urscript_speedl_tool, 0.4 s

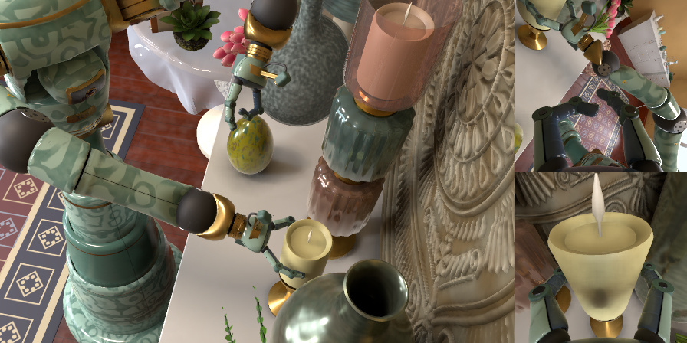R 115 711 362, 95 22 -24, -25 0 -97, 62, tips 0 -36 96, 0 37 97. L 4 590 501, -29 64 -71, -70 -65 -30, 0, tips 0 0 96, 0 -7 72. Camera 902, 5 81 58, 100 -6 0

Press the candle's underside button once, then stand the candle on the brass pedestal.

speedl(in_tool([-0.018, 0.002, 0.003, 0.00, 0.02, -0.01]), a=5) # right
rq_move(111) # right
set_thumb([0.000, 0.000, 0.000]) # right
set_index([0.000, 0.000, 0.000]) # right
speedl(in_tool([0.000, 0.000, 0.000, 0.00, 0.00, 0.00]), a=5) # left
rq_move(255) # left
set_thumb([0.000, 0.000, 0.000]) # left
set_index([0.000, 0.000, 0.000]) # left
